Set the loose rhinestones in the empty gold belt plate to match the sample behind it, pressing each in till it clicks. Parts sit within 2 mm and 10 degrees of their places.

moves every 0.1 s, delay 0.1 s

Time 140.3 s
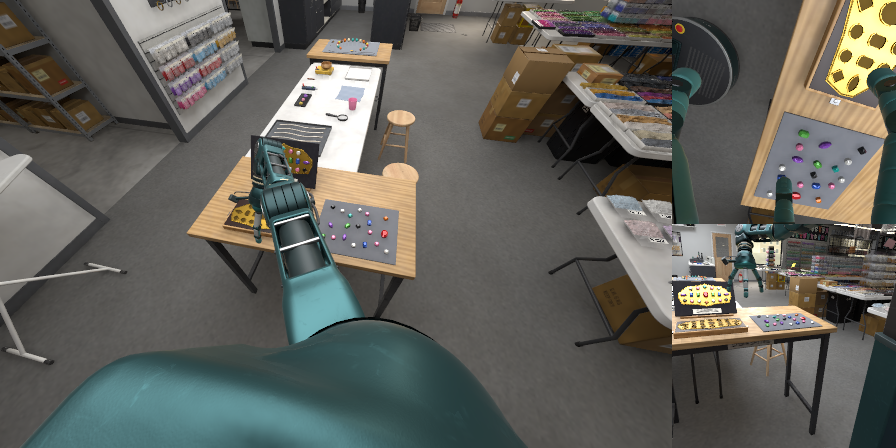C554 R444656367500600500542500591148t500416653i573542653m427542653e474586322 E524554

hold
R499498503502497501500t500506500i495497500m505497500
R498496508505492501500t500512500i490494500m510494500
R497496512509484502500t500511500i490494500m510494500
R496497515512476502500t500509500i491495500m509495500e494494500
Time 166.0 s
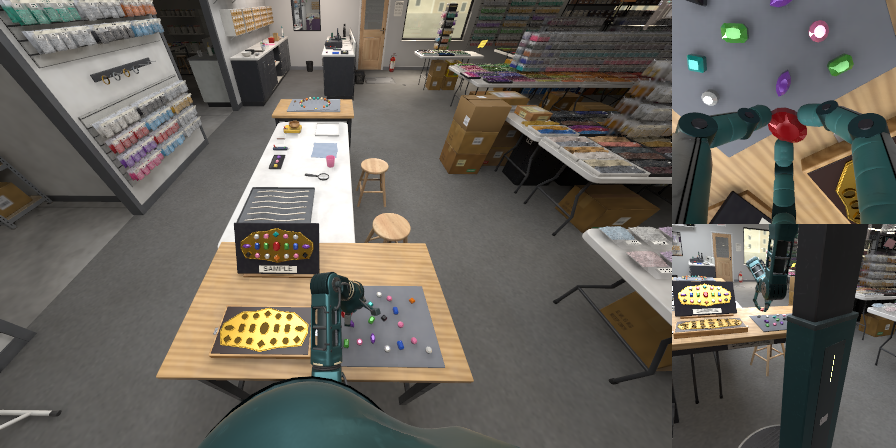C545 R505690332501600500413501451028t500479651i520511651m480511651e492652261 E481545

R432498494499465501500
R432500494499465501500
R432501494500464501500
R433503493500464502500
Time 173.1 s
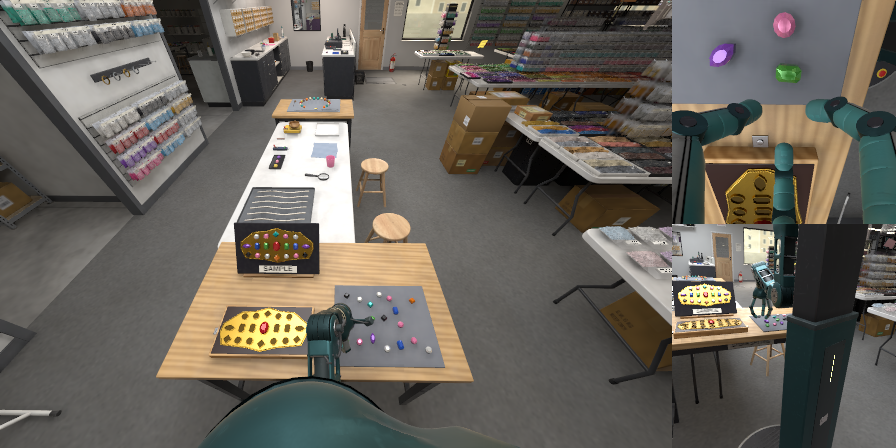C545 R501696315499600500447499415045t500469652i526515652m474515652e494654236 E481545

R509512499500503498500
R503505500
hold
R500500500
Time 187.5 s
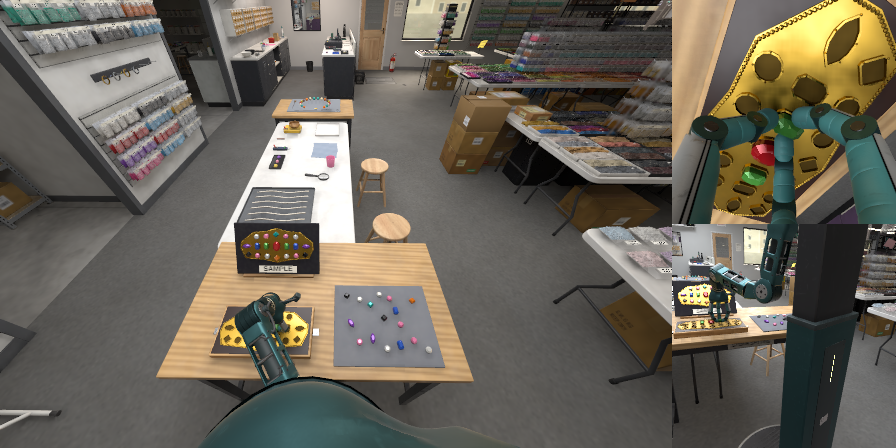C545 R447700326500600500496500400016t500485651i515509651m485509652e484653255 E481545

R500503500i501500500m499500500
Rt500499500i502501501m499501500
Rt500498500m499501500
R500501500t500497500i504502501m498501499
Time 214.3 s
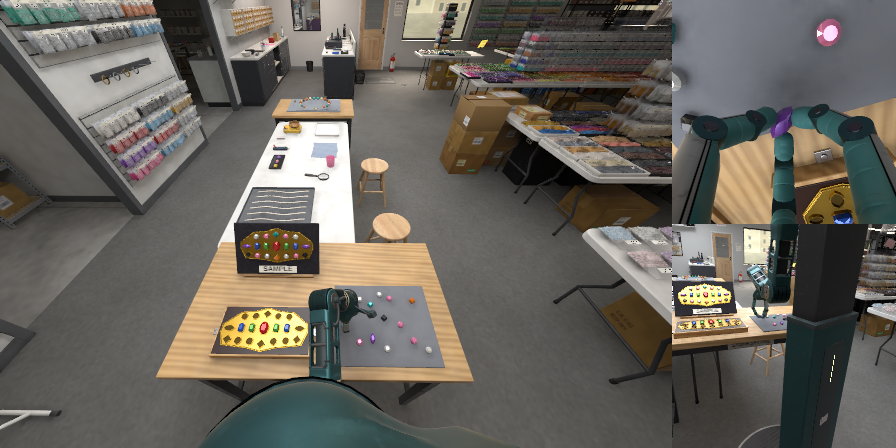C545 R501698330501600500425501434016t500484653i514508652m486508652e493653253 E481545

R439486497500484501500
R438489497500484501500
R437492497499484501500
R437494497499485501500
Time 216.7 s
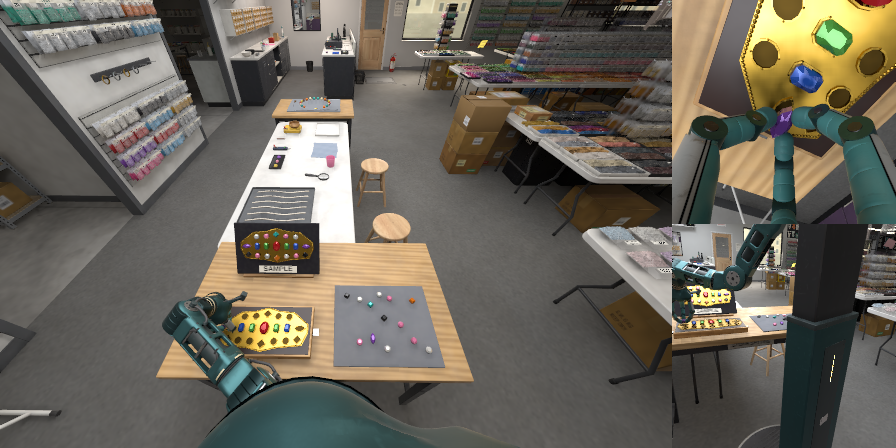C545 R406698324500600499499499400016t500484652i514508652m486508652e459642268 E481545

R500506500i489490493m511491494
Ri489490493m511491494
Ri489490493m511491494
Ri489490493m511491493
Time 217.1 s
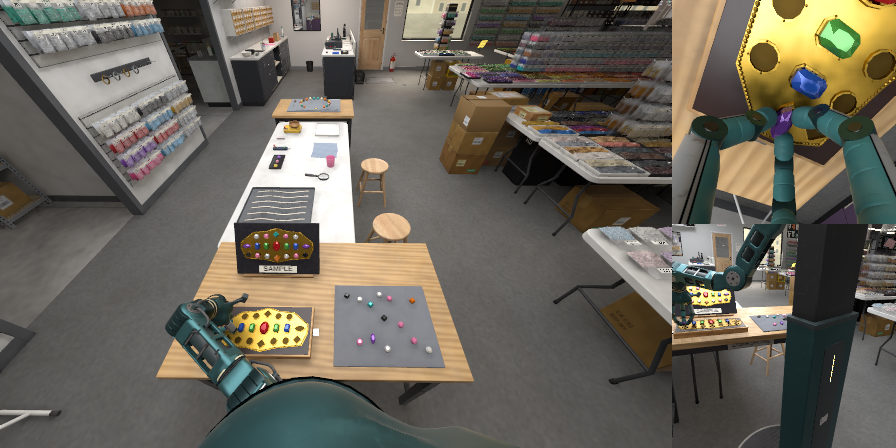C545 R406700324500600500499500400016t500484652i514508652m486508652e459642268 E481545

Ri489490493m511491493
Rt500506497i494495497m506495497
R500501501t500501500i499500500m500500501
Rt500499500i501500500m499501500
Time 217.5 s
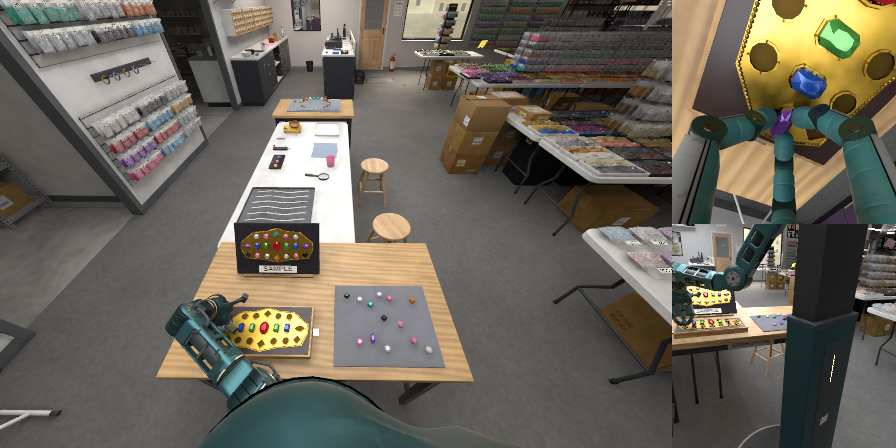C545 R406700324500600500499500400017t500483653i515509652m485509653e459642268 E481545

R500502500t500498500i501501500m499501500
R500502500i502501499m498501499
R500501500t500498500i502501500m498501500
R500499500t500497500i503502500m497502500
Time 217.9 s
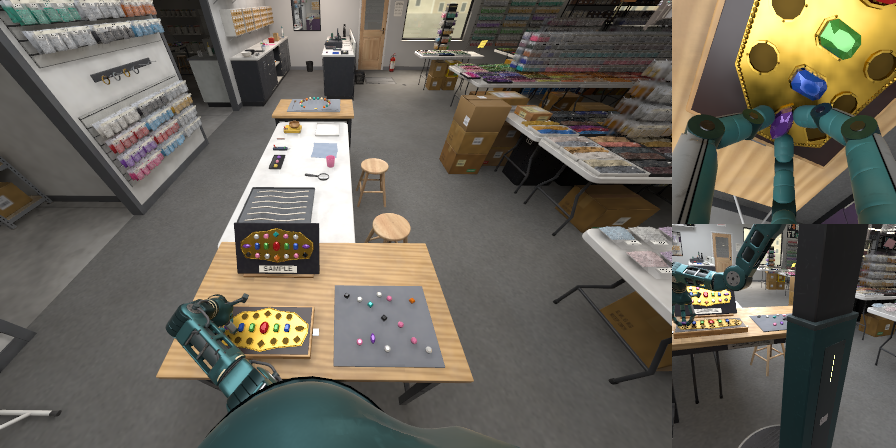C545 R406700324500600500499500400022t500481653i517510652m483510652e459642268 E481545

R500497500i502501500m498501500
R500492500
R500485500
R500485500
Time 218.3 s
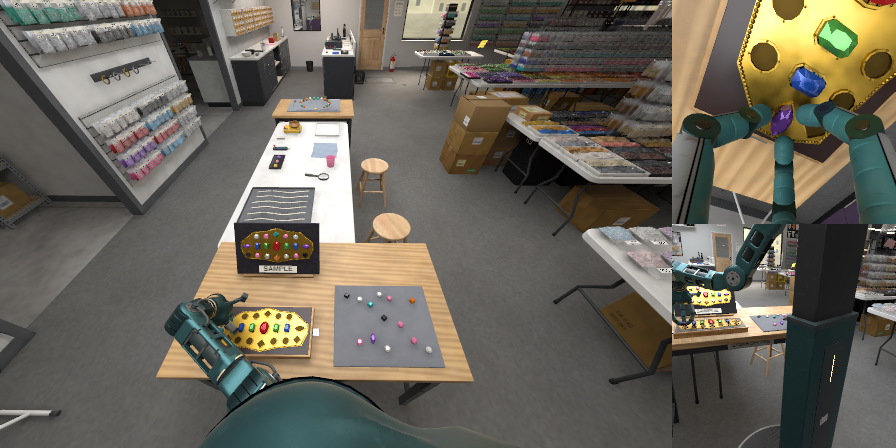C545 R406698324500600500499500400026t500478653i519511652m481511652e459642268 E481545

hold
hold
hold
R500500501t500506499i496498500m504498500
R500501502
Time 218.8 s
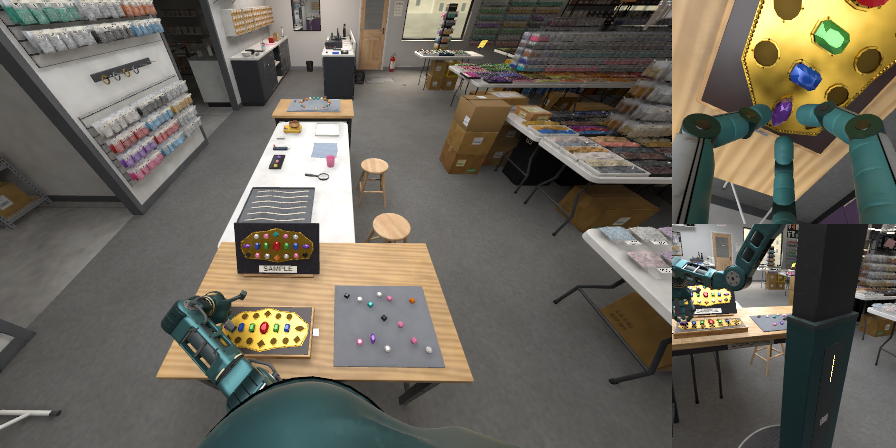C545 R406695324500600500499500400026t500479653i519511652m481511652e459642268 E481545

R500501502t500505500m504498500
R500501502t500504500i496498500m504498500
R500502501t500504500i496498500m504498500
Rt500504500i496498500m504498500
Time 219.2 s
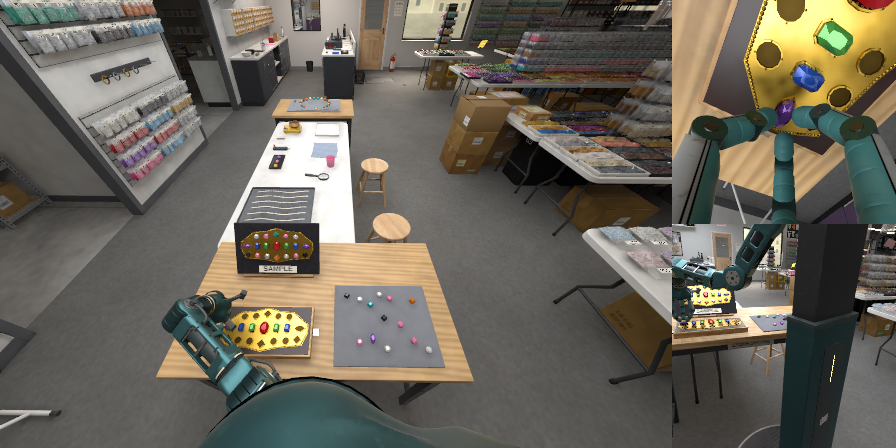C545 R406696325500600500499500400016t500485652i515508652m486508652e458642269 E481545

Rt500504500i496498500m504498500
R500502500t500504500i496498500m504498500
R500505500t500504500i496498500m504497500
R500508500t500504500i496498500m504497500
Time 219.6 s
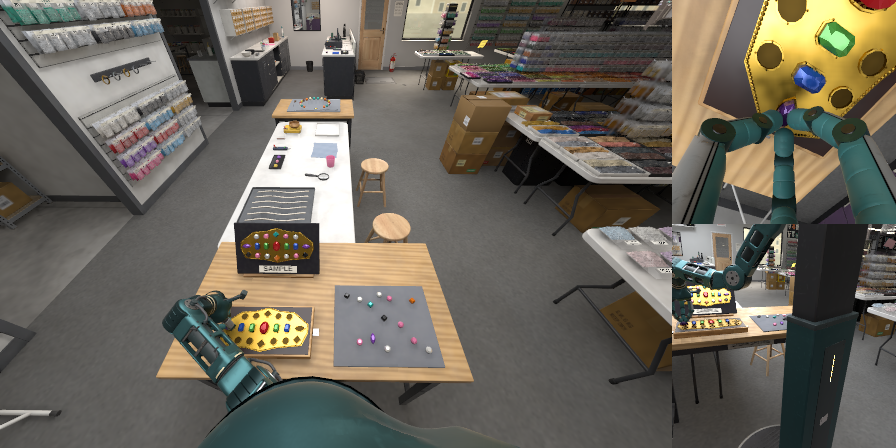C545 R406697325500600500499500400004t500491652i510506652m490506653e458642269 E481545

R501511500t500504500i499500500m500500499
R501514500t500504497i492495495m508495495
hold
R500513500t500500499i495497498m505497498
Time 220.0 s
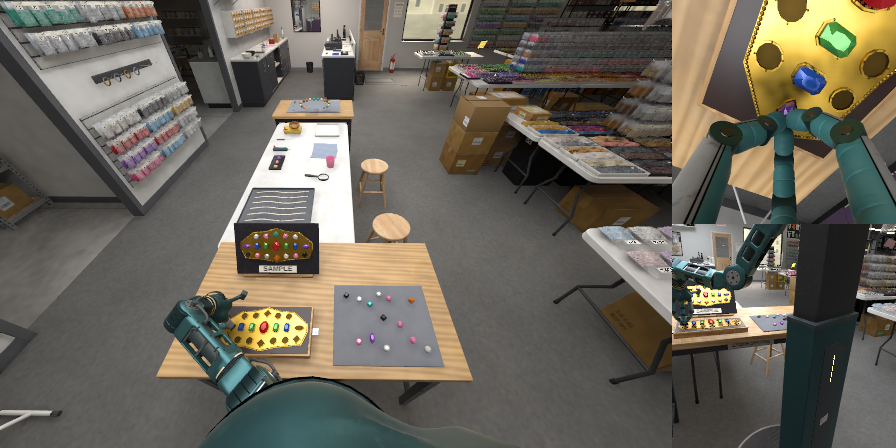C545 R405697326499600500499500400002t500494651i510506652m490506652e457642270 E481545

hold
hold
R500504501t500498500i497498499m503498499
R502496500t500490501i505503500m495503500
R508491501500503499500t500485501i514508501m486508501
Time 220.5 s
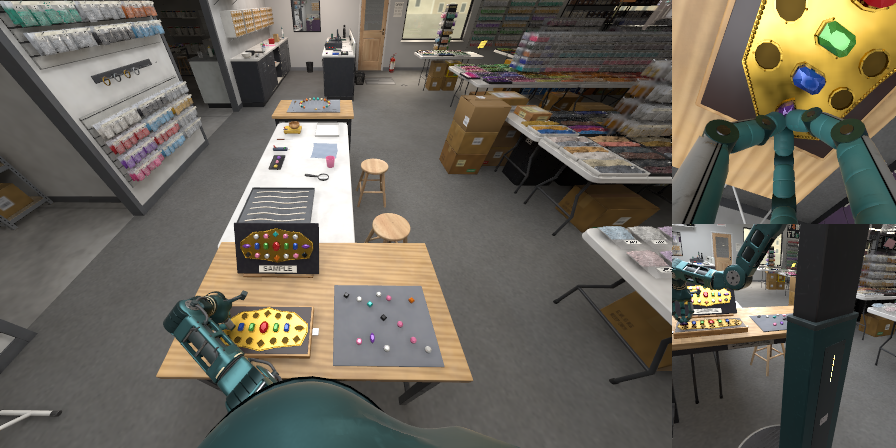C545 R406696325500600500499500400004t500490652i509505651m491505652e459642269 E481545

R517486499500507500500t500480501i517510501m483510501
R535486497500513500500
R550489496500518500500
R559492497500521500500
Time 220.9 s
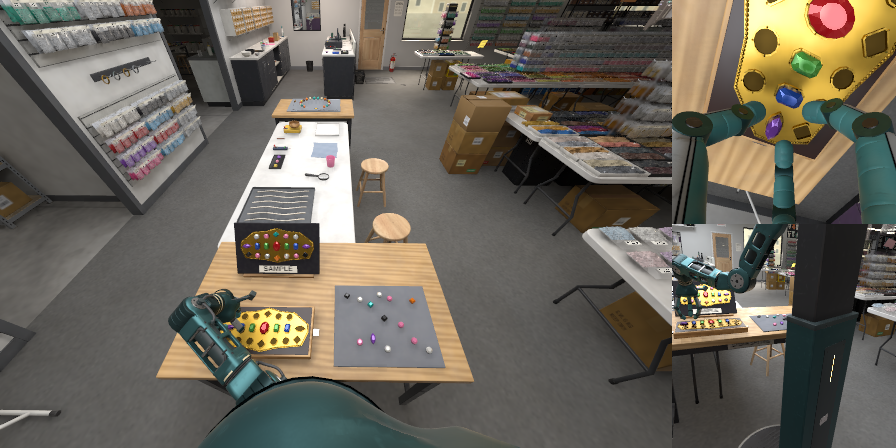C545 R416692324500600500486500401040t500471653i525514652m475514653e463644267 E481545

R562495497500523500500
R564498497500524499500
R564499497500524499500
R564499497500524499500
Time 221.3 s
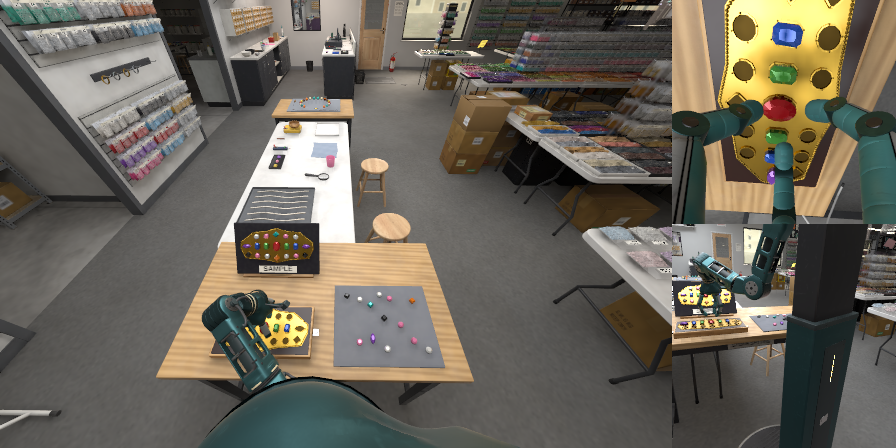C545 R442690323499600500454500411043t500470653i526515652m474515653e476650261 E481545

R564500496499524499500
R564501496499523499500
R564502497500523499500
R564503497500524499500
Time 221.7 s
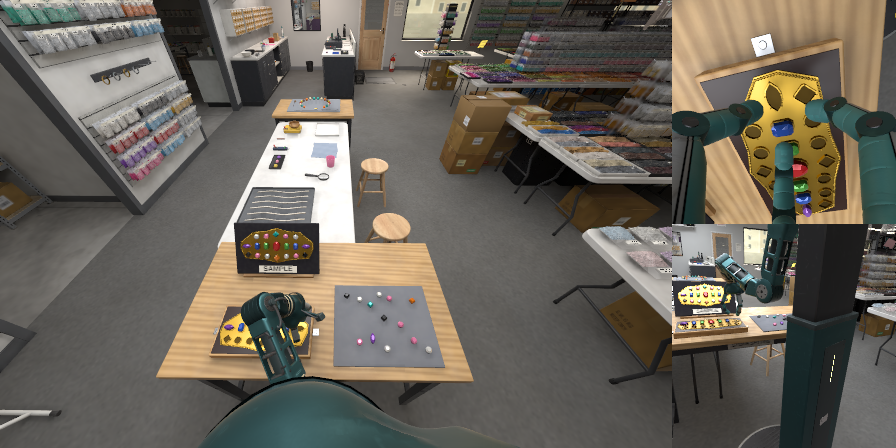C545 R468690321499600500428499431043t500470653i526515653m474515653e486653256 E481545

R564504497500524499500
R564505497500524499500
R564506497500523499500
R563508497500523499500
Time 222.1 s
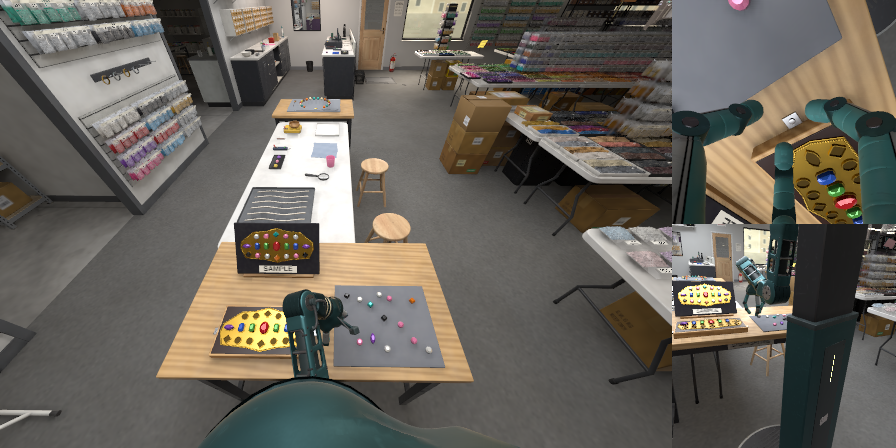C545 R495691320499600500408499460043t500470653i526515653m474515653e491654251 E481545

R563510497500523499500
R561512497500523499500
R555514497500521498500
R540516499500515498500
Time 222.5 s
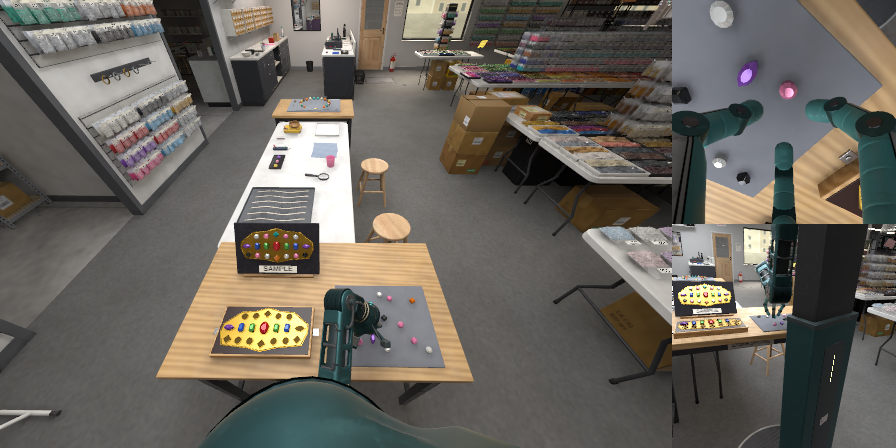C545 R522697318499600500400499495043t500470653i526515652m474515653e495653253 E481545

R525515500500509499500
R511510500
R504504500500501499500
hold
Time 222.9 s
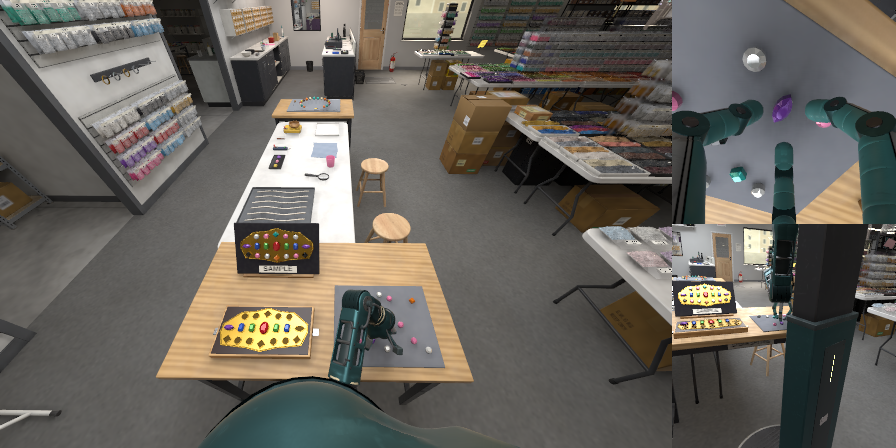C545 R529701318499600500400499503043t500470653i526515652m474515653e496653255 E481545

hold
R500510500t500503500i498499500m503498500
R500518500t500509500i493496500m508495500
R499517500t500512500i490494500m511494500
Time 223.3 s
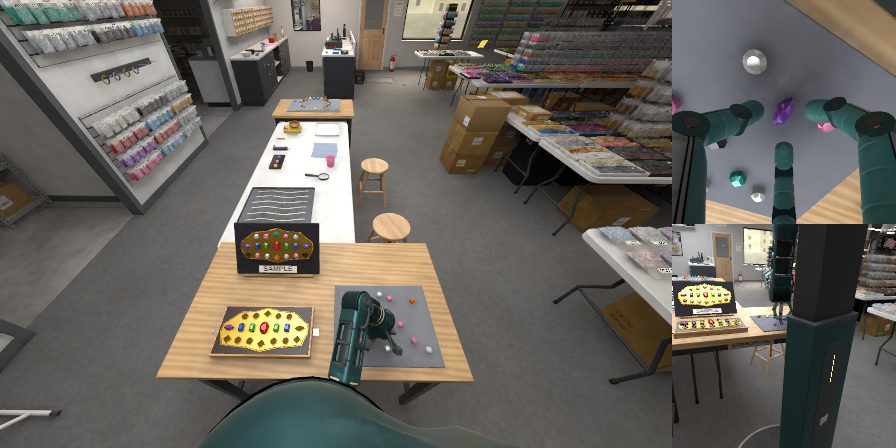C545 R529705318500600500400500503037t500474653i524514653m477513653e496653254 E481545

R499509500t500512500i489494500m511494500
Rt500506500i495497500m506497500
Rt500503500i495497500m504498500
Rt500504498i495497497m506497497
Rt500508496i490494494m510494494
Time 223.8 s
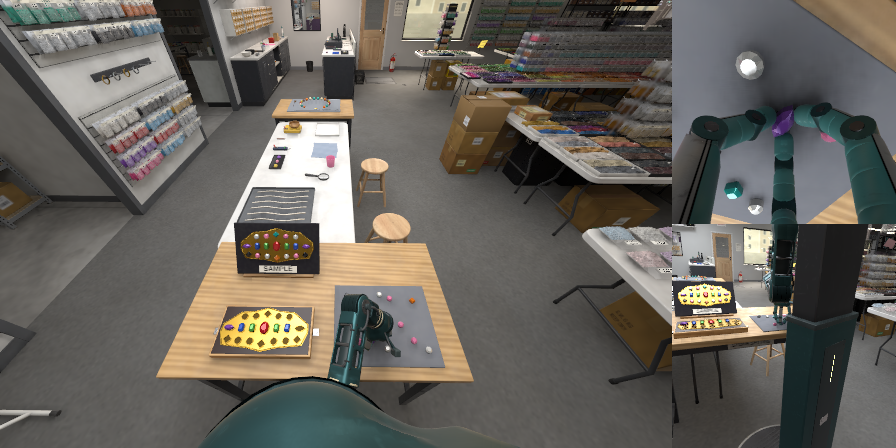C545 R529707318500600500400500503019t500483653i517510653m485509654e496653254 E481545

Rt500509496i490494494m511494494
Rt500509496
Rt500511495i488493494m512493493
Ri488493493m513492492
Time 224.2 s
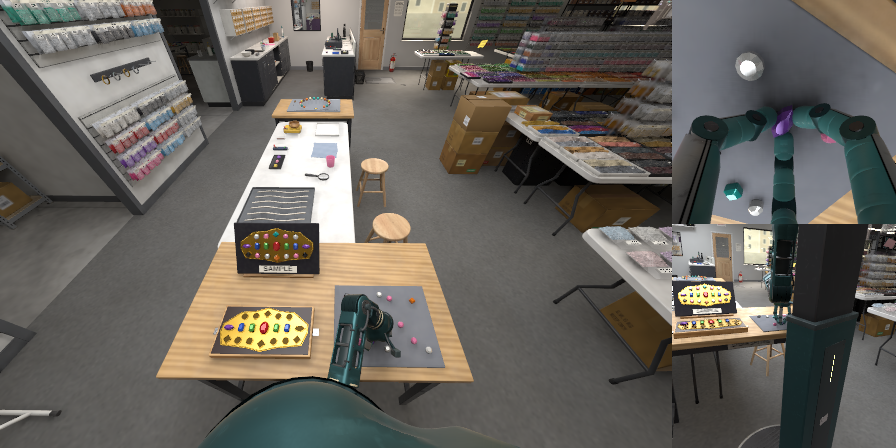C545 R529707318500600500400500503017t500484653i515509652m486508652e496653254 E481545

Rt500511494
Rt500509495i490494494m510494494
Rt500509496i494496497m508495496
R500499500t500509496i495496498m507495497
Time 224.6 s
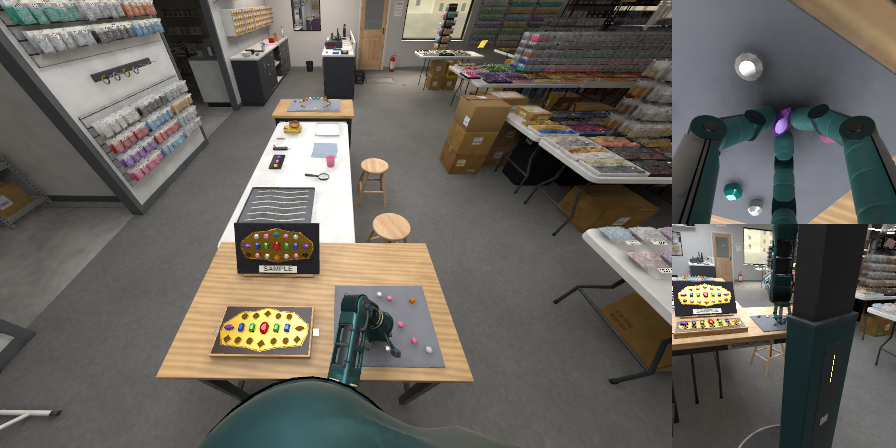C545 R529707318500600500400500503015t500483652i513508651m487507651e496653254 E481545

R498491500500498500500i495496498m506495497
R493481501500495500500t500510496i495496498m507495497
R480472502500486500500i494495497m507495496
R467469503500476500500i495495497m507494496
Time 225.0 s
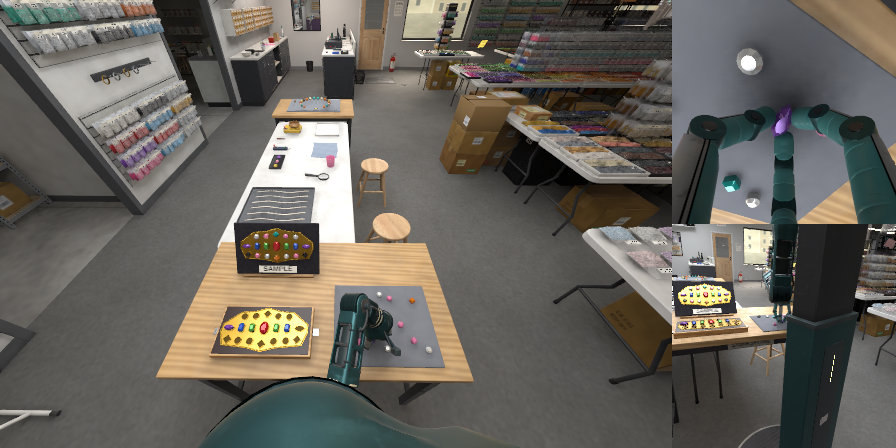C545 R527702318500600500400500497016t500483653i514508651m487508652e495653253 E481545

R457474504500469500500t500510495i494495497m507494496
R453481504500466500500t500512494i493494496m508493495
R452487504500464500500t500513494i491493495m510492494
R452491505500464501500i491492495m510491494
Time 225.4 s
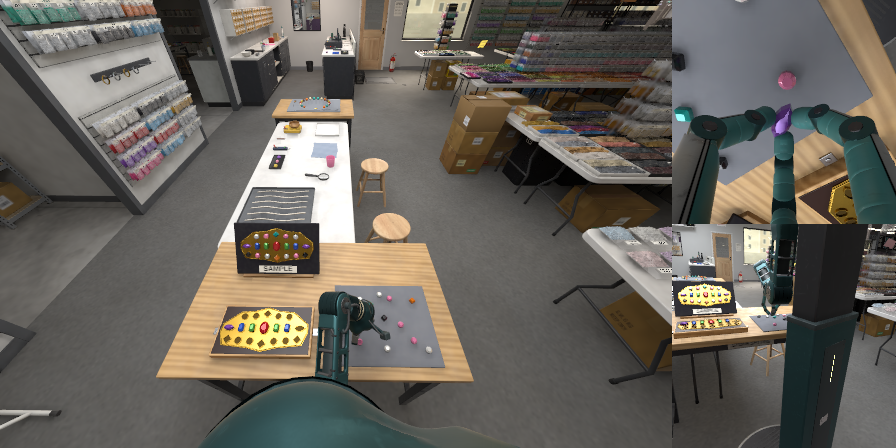C545 R512692319501600500408501460015t500483653i514508651m487508652e494654249 E481545

R452494505499465501500i491492495m510491494
R452496505500465501500i492492495m510491494
R452499505500465501500i492492495m509491494
R452502504500465501500i492492495m509491494
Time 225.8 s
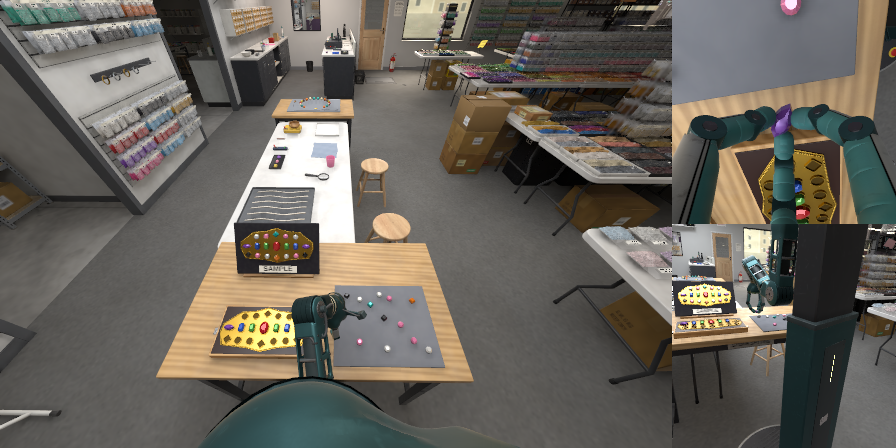C545 R489689321501600500445501416015t500483653i514508651m487507652e493654246 E481545

R453505504500466501500i492492495m509491494
R457507504500468501500i492492495m509491494
R467510504500476501500i492492495m509491494
R478511503500484502500i492492495m509490494
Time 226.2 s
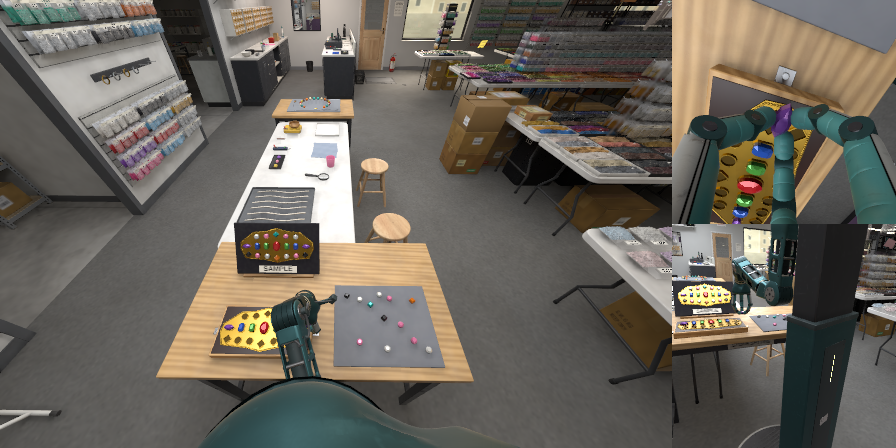C545 R471691323501600500489500401015t500483653i514508651m487507652e492654248 E481545

R489508502i493492495m509490494
R497504501500498501500t500510495i497494498m504493497
R500501500i497494498m504493497
Ri497494498m504493497
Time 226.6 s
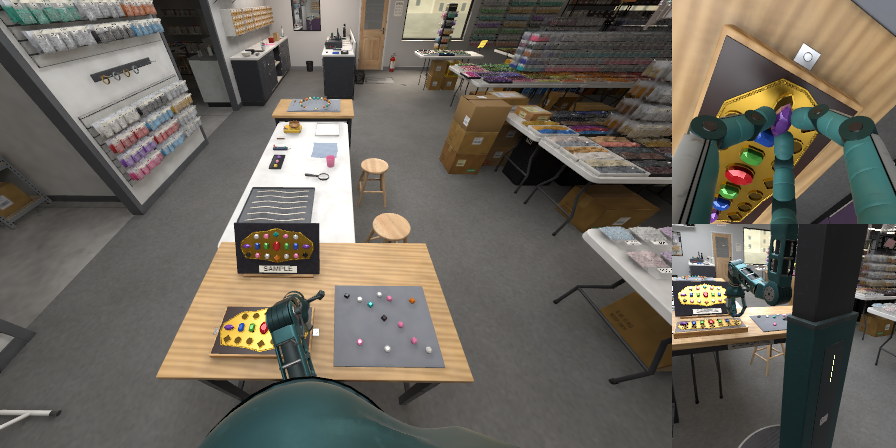C545 R467694324500600500499500400015t500483653i514508651m487507652e491654248 E481545

R500501500t500511495i497494498m504493497
R499508500500505500500i497494498m504493497
R498516499500510500500i497494498m504493497
R498515499500508500500i497494498m504493497
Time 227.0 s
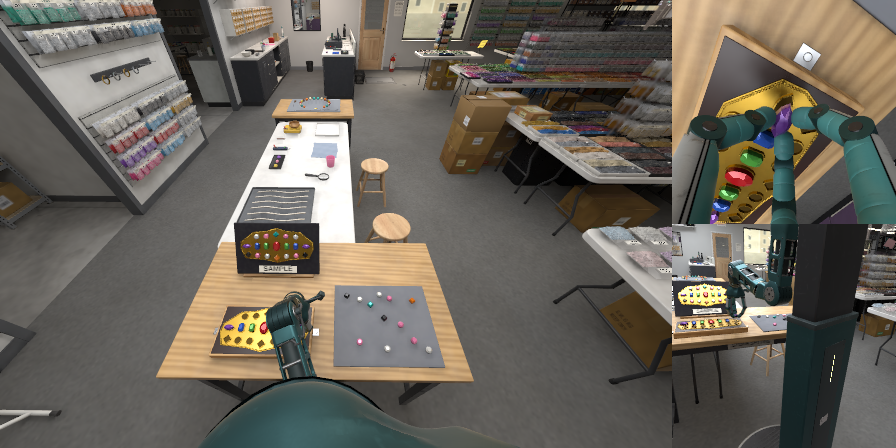C545 R466695323500600500496500400016t500483652i514508652m487508652e491654248 E481545

R499509500i497494498m504493497
R500504500i497494498m504493497
Ri497494498m504493497
R500501500t500512494i496493497m505492496
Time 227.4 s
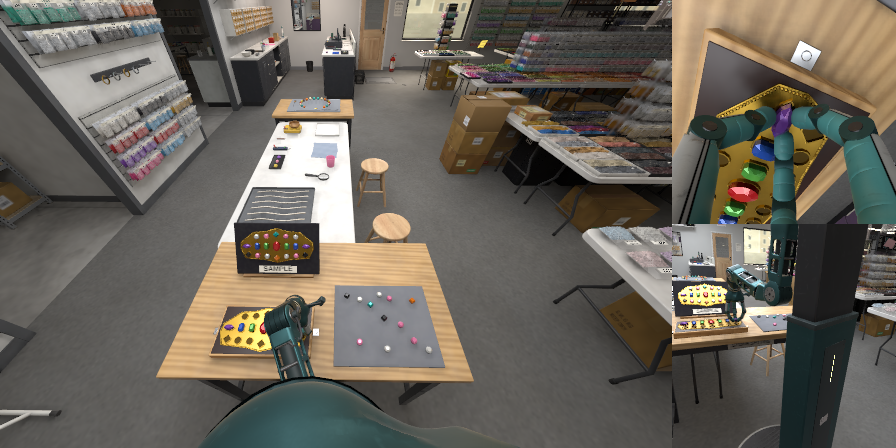C545 R466700323500600500489500401016t500483652i514508652m487508652e491654247 E481545

R500501500500500500500t500513493i495492496m507491495
Rt500510495i496494497m506493496
R500501500t500503499i498498499m502497499
R500502500t500499500i501500500m499500500
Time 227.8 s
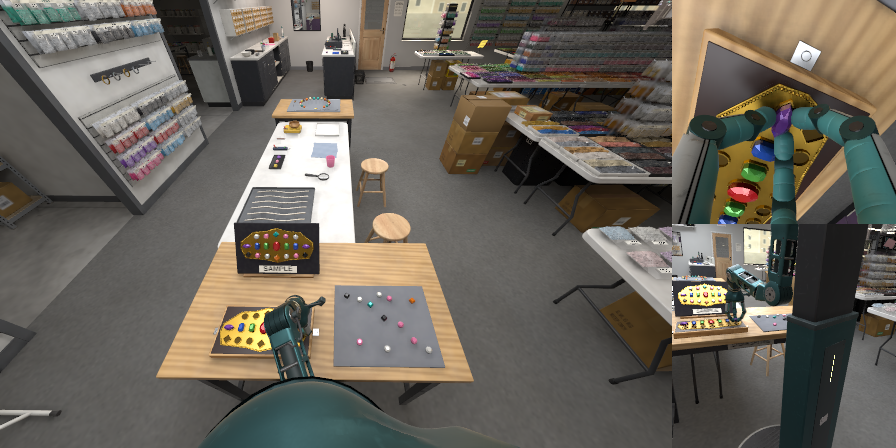C545 R466700323500600500489500401016t500483652i514508651m487508652e491654247 E481545

Rt500499500i501501500m499501500
R500503500t500499500i502501501m498501500
R500502500t500498500i503502501m498501500
R500501500t500497500i504502502m497502500
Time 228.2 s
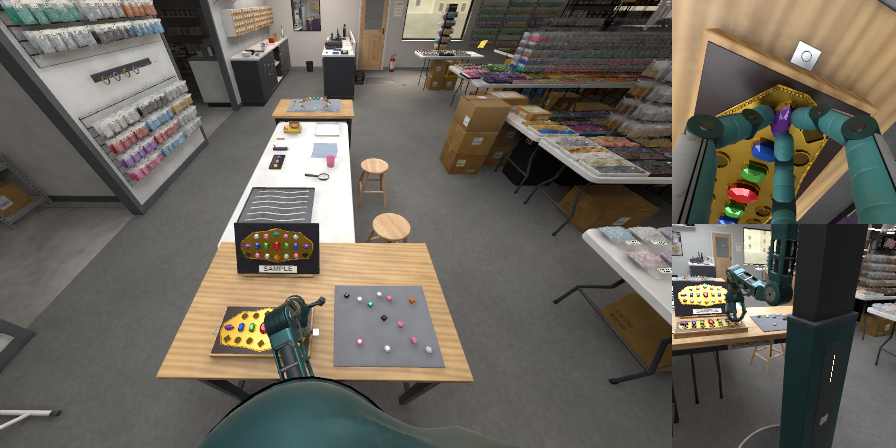C545 R466700323500600500489500401019t500480653i514508650m485509652e491654247 E481545

R500500500i505503502m498501500
R500497500i505503502
R500490500i502501501m499501500
R500484500
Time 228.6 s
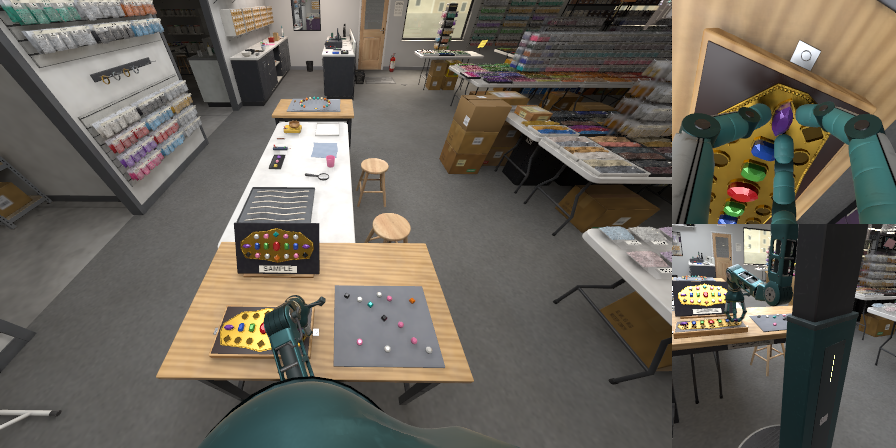C545 R466698323500600500489500401026t500478653i519511652m483510652e491654247 E481545

R500487500m499501500
hold
hold
hold
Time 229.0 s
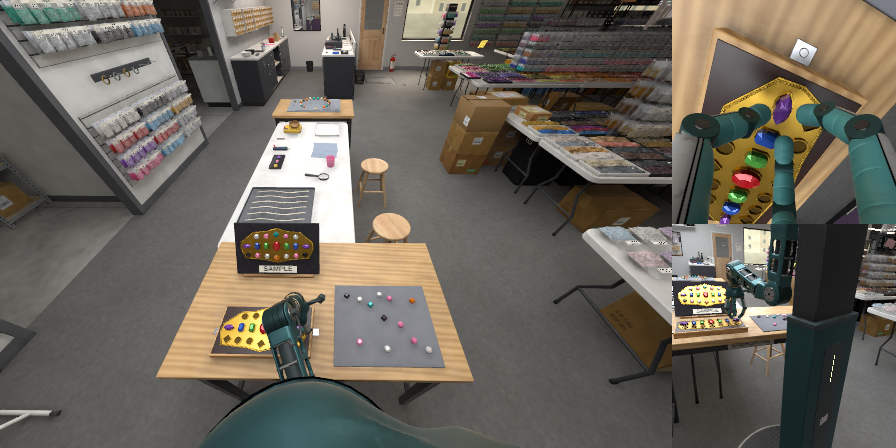C545 R466695323500600500489500401027t500478653i519511653m482511652e491654248 E481545

R501501501t500506500i496497500m504498501
R501501502
R502502502t500506500i495497500m504498500
R501502502t500506500i495497500m506497500
R501502501t500506500i495497500m505497500
